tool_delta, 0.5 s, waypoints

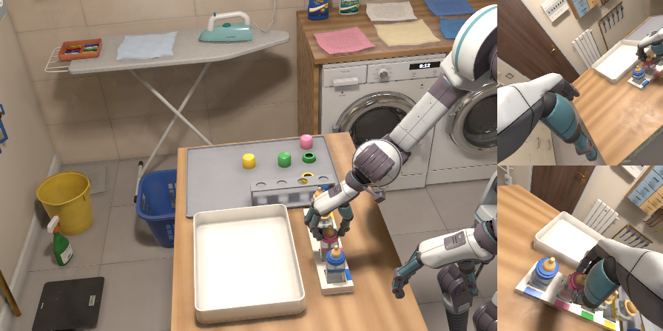R 161 1145 1183, 0 100 0, -100 0 -2, 42, tips 21 26 153, 30 90 154, 5 88 154. L 324 916 772, 0 100 -1, 99 0 -13, 119, tips 21 14 152, 30 -130 154, 6 -130 154. Base. Camera 1268, -4 60 80, 100 6 0

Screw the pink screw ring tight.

R501500502500500500503t500498500i500501500m500502500 L500500500
